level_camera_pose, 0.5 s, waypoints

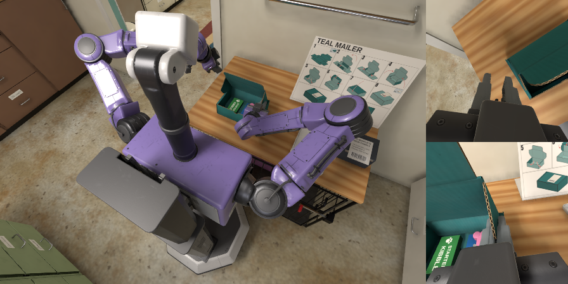R 183 689 623, 46 29 84, 88 -1 -47, 6. L -18 570 747, 38 81 45, 29 36 -89, 22. Base. Camera 798, -6 85 53, 100 7 0
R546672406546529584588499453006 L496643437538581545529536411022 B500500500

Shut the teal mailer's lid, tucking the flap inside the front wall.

R546673406546529584588498453000 L514634432520593532450538422054
